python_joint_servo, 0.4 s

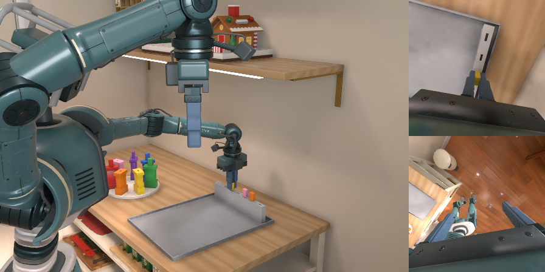R joints -16 145 44 78 -39 110 -153, 388 -283 540, 0 0 -100, 0 -100 0, 110. L joints 78 60 -88 54 -90 80 118, 511 538 87, 0 0 -100, 83 56 0, 11. Torso joints 468. Base. Camera 402 -987 737, 0 96 -28, 100 -1 -1
right.servo_j([-0.283, 2.523, 0.763, 1.355, -0.688, 1.924, -2.670])
right.gripper.move(0.110)
left.servo_j([1.365, 1.043, -1.539, 0.937, -1.566, 1.393, 2.059])
left.gripper.move(0.011)
torso.move(0.468)
base.move(0.000, 0.000, 0.000)

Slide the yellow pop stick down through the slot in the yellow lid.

left.servo_j([1.488, 1.075, -1.513, 0.988, -1.594, 1.537, 2.079])
left.gripper.move(0.000)
